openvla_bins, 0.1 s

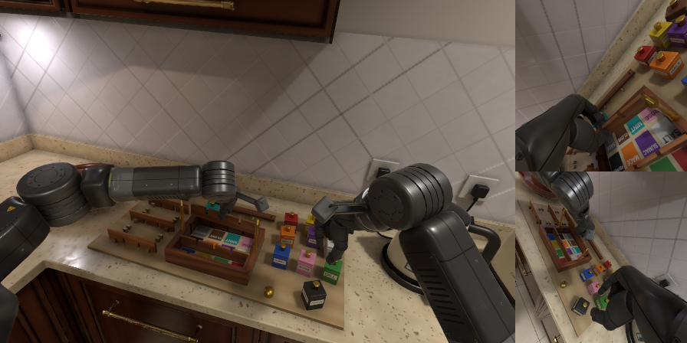R 130 149 506, -9 87 49, -24 -49 84, 16, tips 15 25 124, 15 68 126, 6 43 75, -10 40 66, -21 39 60. L -95 121 739, -30 76 58, -29 50 -81, 2, tips 15 -37 123, 21 -54 125, 5 -55 125, -10 -40 66, -21 -39 60. Base. Camera 588, 8 -87 -49

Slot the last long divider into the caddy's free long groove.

128 128 128 128 128 128 40 128 128 128 128 128 128 128 128 128 128 128 128 128 128 128 127 131 127 128 125 129 0 128 128 128 128 128 128 128 128 128 128 128 128 128 128 128 128 128 128
